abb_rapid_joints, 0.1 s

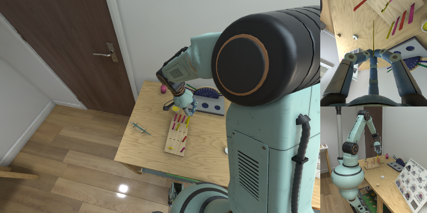R joints -34 30 106 -28 65 46, 388 141 202, -7 -51 -85, 99 6 -11, 1, tips 0 -9 147, 7 4 147, -7 4 146. Torso joints 317. Base. Head 12 57. Camera 37 225 756, 53 11 -84, 21 -98 0
MoveAbsJ [-33.5,30.2,105.6,-28.2,65.4,46.4], vmax, fine, tool0;
g_MoveTo 0.6;
Set_thumb [0.0,-8.7,146.5];
Set_index [7.1,4.3,146.7];
Set_middle [-7.0,3.7,146.3];
Set_torso [317.0];
Set_base [0.0,0.0,0.0];
Set_head [12.1,57.0];

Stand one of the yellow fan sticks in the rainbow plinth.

MoveAbsJ [-30.8,30.4,101.2,-27.6,66.2,26.0], vmax, fine, tool0;
g_MoveTo 0.0;
Set_thumb [0.0,-6.4,145.3];
Set_index [4.7,1.3,144.9];
Set_middle [-5.0,2.7,145.2];
Set_base [0.0,0.1,0.0];
Set_head [12.0,56.9];
